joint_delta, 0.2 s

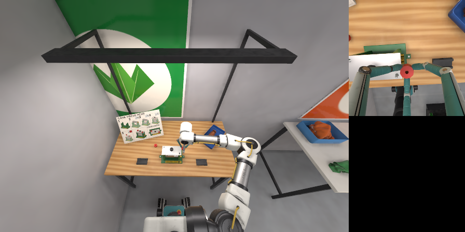R joints 95 39 -97 120 91 -85 -154, 500 -92 187, 1 0 -100, -58 -81 0, 27, tips 0 -20 198, 17 10 199, -18 11 199. Torso joints 444. Base. Camera 59 -10 1117, 66 -1 -76, -2 -100 0

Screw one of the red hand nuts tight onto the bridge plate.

R509470507530517497438485t500515495i479489492m522489492 T497 B500500500
